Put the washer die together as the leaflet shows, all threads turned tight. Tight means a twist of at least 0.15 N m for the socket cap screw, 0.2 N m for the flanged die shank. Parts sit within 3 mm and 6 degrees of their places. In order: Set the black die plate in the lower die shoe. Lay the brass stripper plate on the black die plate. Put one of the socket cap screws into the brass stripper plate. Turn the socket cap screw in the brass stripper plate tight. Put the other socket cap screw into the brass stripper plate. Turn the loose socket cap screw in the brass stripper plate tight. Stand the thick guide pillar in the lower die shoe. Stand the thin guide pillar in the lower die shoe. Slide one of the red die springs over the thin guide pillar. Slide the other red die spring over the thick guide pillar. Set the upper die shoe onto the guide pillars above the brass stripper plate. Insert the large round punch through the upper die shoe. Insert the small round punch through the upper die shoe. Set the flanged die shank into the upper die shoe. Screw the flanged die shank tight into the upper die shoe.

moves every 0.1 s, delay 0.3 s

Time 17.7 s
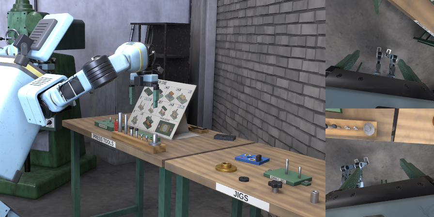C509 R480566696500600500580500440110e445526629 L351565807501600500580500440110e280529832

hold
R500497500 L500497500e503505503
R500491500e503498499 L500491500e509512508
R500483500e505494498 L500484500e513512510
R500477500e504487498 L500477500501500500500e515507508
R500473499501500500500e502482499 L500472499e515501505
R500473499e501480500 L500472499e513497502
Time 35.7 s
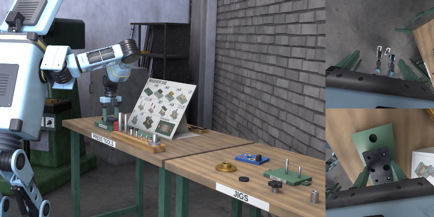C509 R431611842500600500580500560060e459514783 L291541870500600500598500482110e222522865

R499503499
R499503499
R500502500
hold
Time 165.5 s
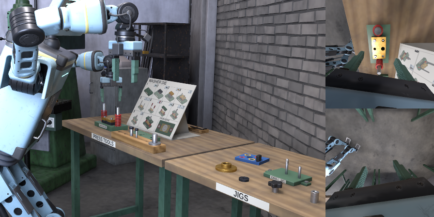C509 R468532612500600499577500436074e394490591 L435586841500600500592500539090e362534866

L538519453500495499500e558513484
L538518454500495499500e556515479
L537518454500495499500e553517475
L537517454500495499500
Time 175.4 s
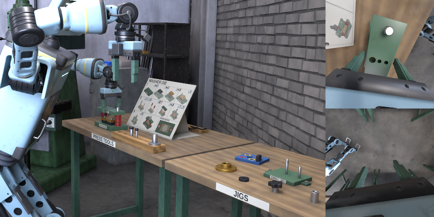C509 R468532611500600499577500436074e394490591 L433599841501600499420500440082e360534866

L500487500
L501474499
L504466491500503500500
L508465480500506500460
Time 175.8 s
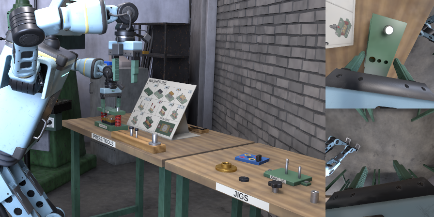C509 R468532612500600499577500436074e394490591 L433598841501600499420500440082e359534866

L514477466501510500460
L520493453501514501460
L523504446500517501500
L523508443500518500500
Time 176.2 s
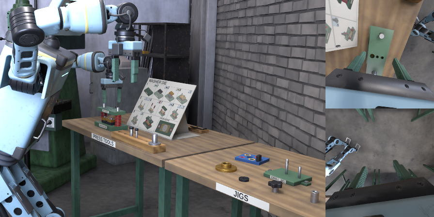C509 R468532612500600499577500436074e394490591 L435584835502600499416501445069e362534866

L523509444500517500500e560512486
L523508444500517500500
L524508443500518500500
L523509443500517500500
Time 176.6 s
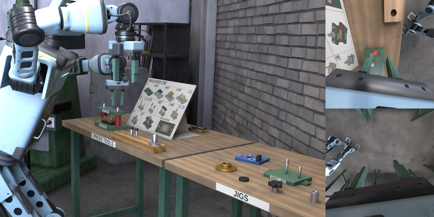C509 R468532612500600499577500436074e394490591 L445586812501600500405501468036e385540864

L523508443500517500500
L523508443500518500500e551508460
L522509446500517500500e544504460
L520510450499515500500e536506461
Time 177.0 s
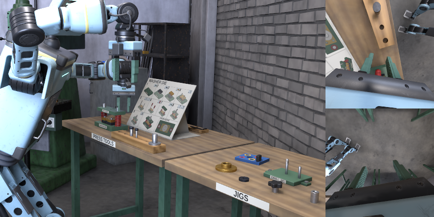C509 R468532612500600499577500436074e394490591 L455589787500600501400500493036e411546853

L514515465499511500500
L508519480500506499500
L503515492500502499500
hold
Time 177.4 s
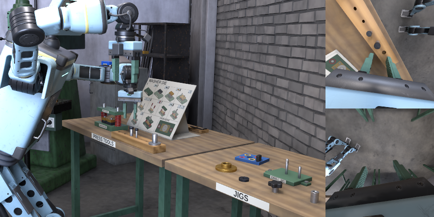C509 R468532611500600499577500436074e394490591 L464593764500600500402499518036e431549835

hold
hold
hold
hold
hold
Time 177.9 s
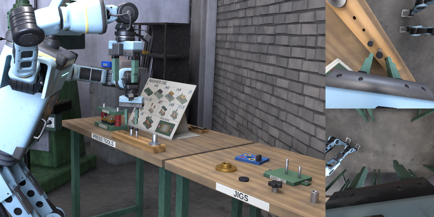C509 R468532612500600499577500436074e394490591 L465598761500600501402500521036e434552831

L500501501
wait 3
L501505500
L501511500
L500513500499501501500
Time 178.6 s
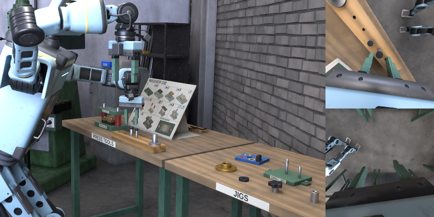C509 R468532612500600499577500436074e394490591 L465599761500600501402500521036e434552831

L501511500
L501507500500500500500
L500502500500500500463
hold
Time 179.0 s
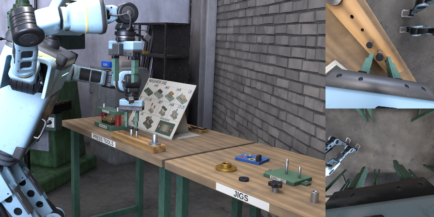C509 R468532612500600499577500436074e394490591 L466603761499600500402500522036e433554831

hold
hold
L500498500
L500486500
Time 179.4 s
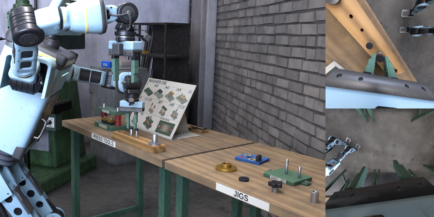C509 R468532612500600499577500436074e394490591 L466604761499600500402500522021e433555831

L500470501
L500456503
L498449507e501472505
L493456519e492466516
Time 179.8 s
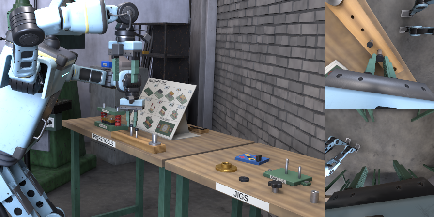C509 R468532612500600499577500436074e394490591 L466600761499600500402500522021e433554831

L489467533e480472528
L484479547e467486537
L481487555e459494538
L480492558e452497539
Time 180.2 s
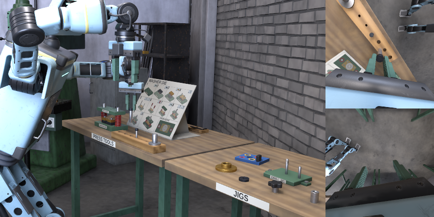C509 R468532611500600499577500436074e394490591 L464581767500600500402500522021e433542834

L480493558e449497535
L480492558e446495531
L480492558
L480493557
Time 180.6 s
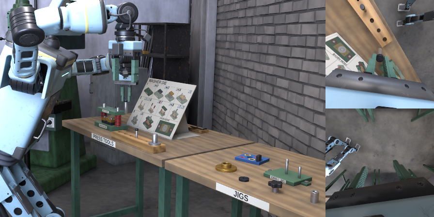C509 R468532612500600499577500436074e394490591 L456575791500600499402500522021e415538851

L480492558501501500500
L480492557
L481493556
L482499552
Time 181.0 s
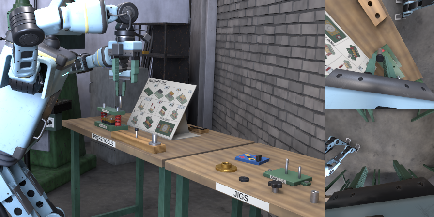C509 R468532612500600499577500436074e394490591 L447572816500600499402500522021e391536862

L484507545
L490518527
L497524510500500500500
L500516501
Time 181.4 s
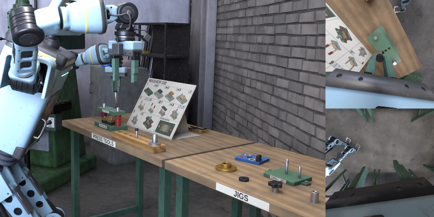C509 R468532612500600499577500436074e394490591 L439571840500600500403500523021e371535866

L500506499
hold
hold
hold
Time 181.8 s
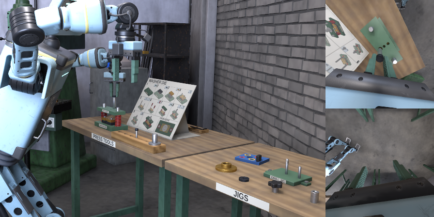C509 R468532612500600499577500436074e394490591 L437578844500600500403500523021e364535866

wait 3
L499501500
hold
L498502501499500499500
L498503500
L499504500
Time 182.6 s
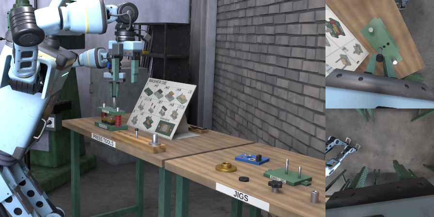C509 R468532612500600499577500436074e394490591 L437578844500600500403500523021e363535866

L500505500
L500505500
L500505500
L500505500
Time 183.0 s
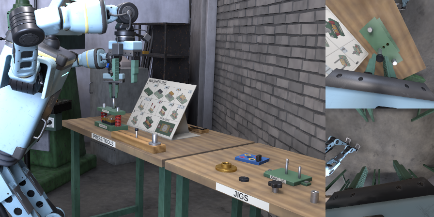C509 R468532612500600499577500436074e394490591 L436580844501600499403501523021e362534866

L500505500
L500505500
L500505500
L500505500
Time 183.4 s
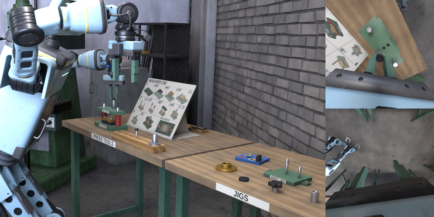C509 R468532612500600499577500436074e394490591 L436582844501600499403501523021e362534866

L500505500
L500505500
L500505500
L500505500
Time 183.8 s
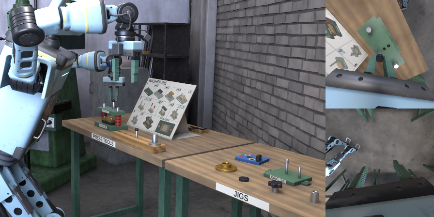C509 R468532612500600499577500436074e394490591 L436585844501600499403501523021e362534866

L500505500
L500505500
L500505500
L500505500
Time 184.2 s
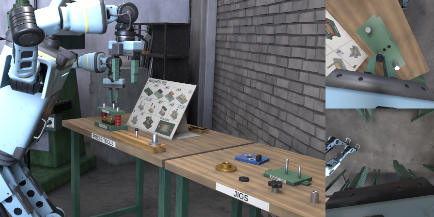C509 R468532612500600499577500436074e394490591 L436587844501600499403501523021e362535866

L500505500
L500505499
L500505499
L500505500
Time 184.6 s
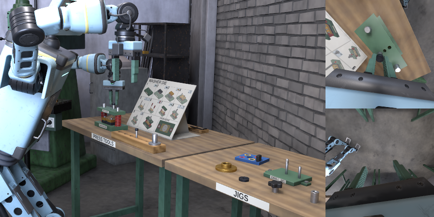C509 R468532612500600499577500436074e394490591 L437589844501600499403501523021e361535866

L500505500
L500505500
L500505500
L500505500
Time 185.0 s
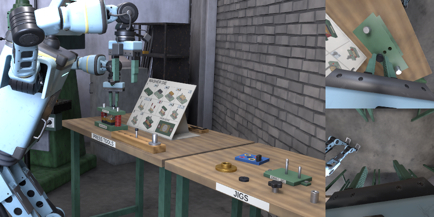C509 R468532612500600499577500436074e394490591 L436592844501600499403501523021e362535866

L500504500
hold
hold
L500501500500500500510
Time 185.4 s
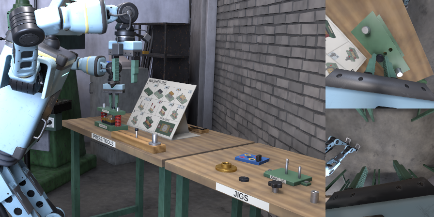C509 R468532612500600499577500436074e394490591 L437594844501600499403501523021e362535866

hold
L500500500
hold
hold
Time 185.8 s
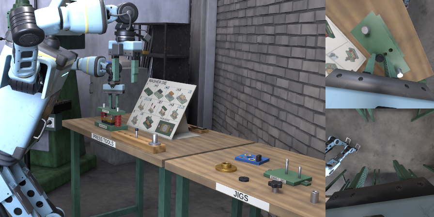C509 R468532612500600499577500436074e394490591 L436595844501600499403501523031e362535866

hold
L500492500
L501479499
L504474490500501500500
L510479474
L516489460500502500500
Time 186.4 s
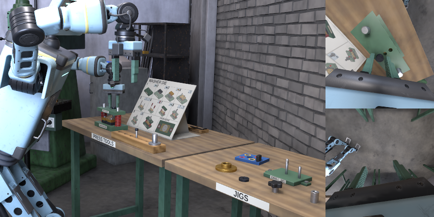C509 R468532612500600499577500436074e394490591 L436593844501600499403501523031e362535866

L520498451500502500500
L521504447500502500500
L521506445500503500500e553509491
L521505445500503501500e555507487
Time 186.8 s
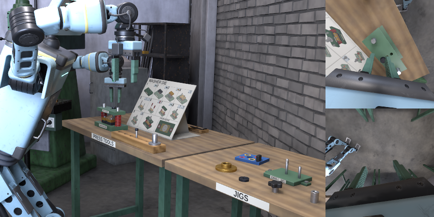C509 R468532612500600499577500436074e394490591 L440585834501600499403501524031e369536866

L522505446500502500500e557507481
L522506446500502500500
L521506446500503500500
L521505445500503500500
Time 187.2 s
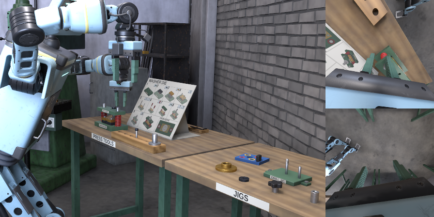C509 R468532612500600499577500436074e394490591 L449586811500600499404501528031e392540862

L521506446500502500500
L521505446500502500500
L521505447499503500500e540503459
L520506449e534501459
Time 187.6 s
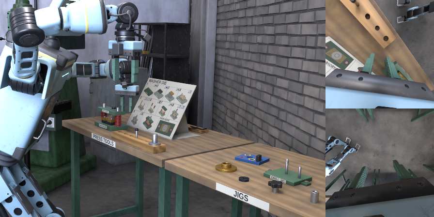C509 R468532612500600499577500436074e394490591 L459589787500600500405500532031e416544850

L518508452500502499500
L514513462500502500500
L509518478
L504515491
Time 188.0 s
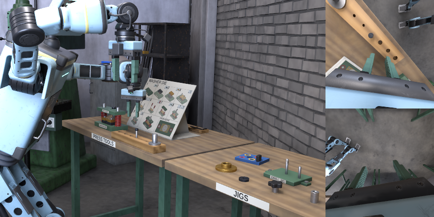C509 R468532612500600499577500436074e394490591 L468591764499600500406500535031e434546833

L501508497
hold
hold
hold
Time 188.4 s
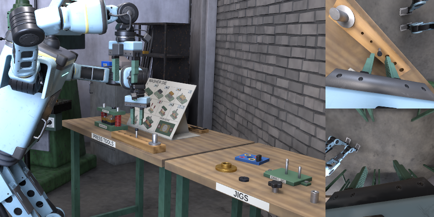C509 R468532611500600499577500436074e394490591 L472597752499600500407499536031e440549822

hold
L500506500
L500511500500500499500
L500513500
L500511500
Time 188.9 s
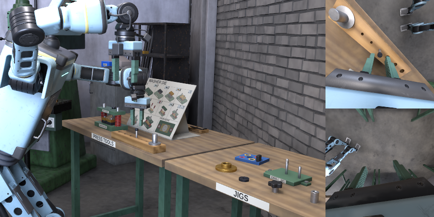C509 R468532612500600499577500436074e394490591 L472598752499600500407500536031e440550822

L500507500
L500503500500501500469
hold
hold
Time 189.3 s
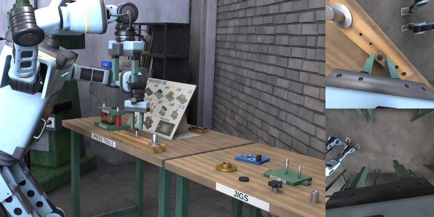C509 R468532612500600499577500436074e394490591 L472603752500600500407500536031e439552822

hold
L500497500
L500485500
L499472502
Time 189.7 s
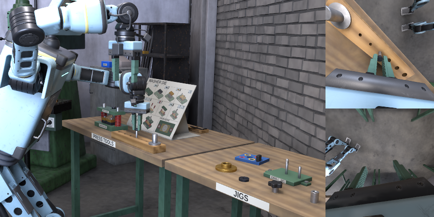C509 R468532612500600499577500436074e394490591 L472604752500600500407500537015e439552822

L496462508
L491461518
L485469532
L479481544500501500500
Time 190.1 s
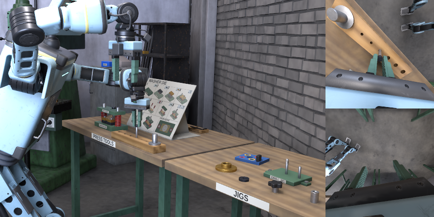C509 R468532612500600499577500436074e394490591 L472597752500600500407500537014e440550822

L476488550500502500500e466491543
L474491553e459491544
L473492555501501501500
L474492554501502501500
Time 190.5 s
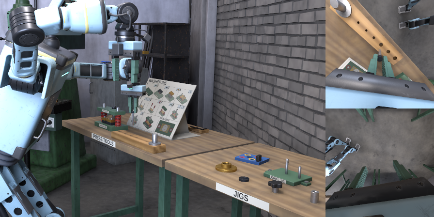C509 R468532611500600499577500436074e394490591 L466584765501600500407501538014e433544834

L474492554500502501500
L473492554
L473491554500501500500
L473491555501502500500
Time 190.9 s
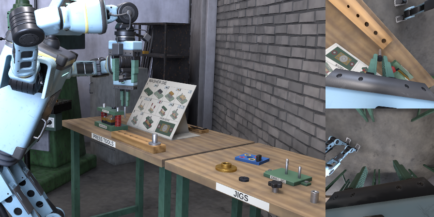C509 R468532612500600499577500436074e394490591 L455580788501600500408501540014e413540852

L474492554
L475492553500502501500
L476494550
L478497546500501500500
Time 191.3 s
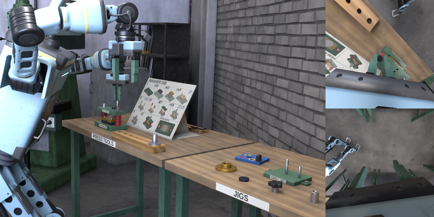C509 R468532612500600499577500436074e394490591 L443577812501600500409501542014e387538864

L484506532
L491513518e480501499
L497511508
hold
